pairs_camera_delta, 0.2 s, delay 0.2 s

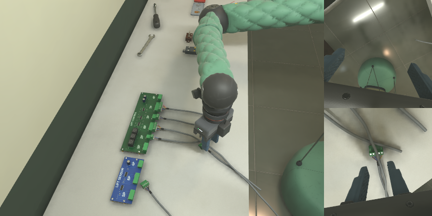R 142 101 839, 2 69 73, 73 -51 46, 33. L 394 224 515, 3 68 73, -56 -60 58, 110. Camera 1532, -2 -68 -73

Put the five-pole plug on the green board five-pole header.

R: position x=+2 y=-1 z=+3 rotation rx=+0.0 ry=-1.3 rz=-1.5 | L: position x=+0 y=+0 z=+0 rotation rx=+0.0 ry=+0.1 rz=+0.0
